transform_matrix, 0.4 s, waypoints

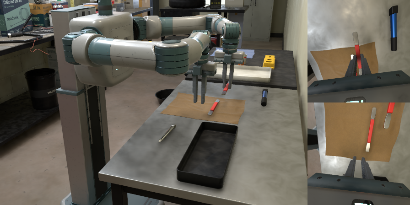R 486 10 80, 1 0 -100, 100 1 1, 21. L 555 231 80, -1 0 -100, 100 4 -1, 15. Base. Camera 848 -1226 584, -39 84 -37, 91 41 -2
right matrix: -0.014 1.000 0.008 0.486 1.000 0.014 0.003 0.010 0.003 0.008 -1.000 0.080; gripper: 0.021
left matrix: -0.042 0.999 -0.013 0.555 0.999 0.042 0.003 0.231 0.003 -0.013 -1.000 0.080; gripper: 0.015
base: 0.000 0.000 0.000

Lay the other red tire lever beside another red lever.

right matrix: 0.010 1.000 -0.001 0.449 1.000 -0.010 0.001 -0.106 0.001 -0.001 -1.000 0.077
left matrix: -0.041 0.999 -0.005 0.592 0.999 0.041 -0.002 0.138 -0.002 -0.005 -1.000 0.053; gripper: 0.000
